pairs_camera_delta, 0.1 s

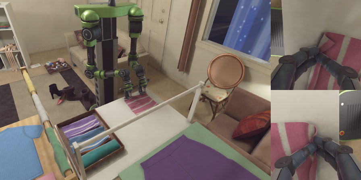R -67 68 1560, -6 79 61, -57 -53 63, 0, tips 0 -7 146, 12 4 148, -12 5 148. L 62 27 1624, -5 80 60, 61 50 -62, 0, tips 0 7 146, 12 -4 148, -12 -5 147. Base. Camera 1004, 5 -80 -59

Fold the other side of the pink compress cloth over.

R: position x=+0 y=+1 z=+0 thumb thumb_x=+0 thumb_y=+11 thumb_z=-5 index index_x=+0 index_y=-10 index_z=-4 middle middle_x=+0 middle_y=-8 middle_z=-3 | L: position x=+0 y=-1 z=-1 rotation rx=+0.2 ry=-0.3 rz=+0.3 thumb thumb_x=+0 thumb_y=-8 thumb_z=-4 index index_x=+0 index_y=+6 index_z=-3 middle middle_x=+0 middle_y=+5 middle_z=-2 | base forward=+0 left=+0 turn_left=+0.0
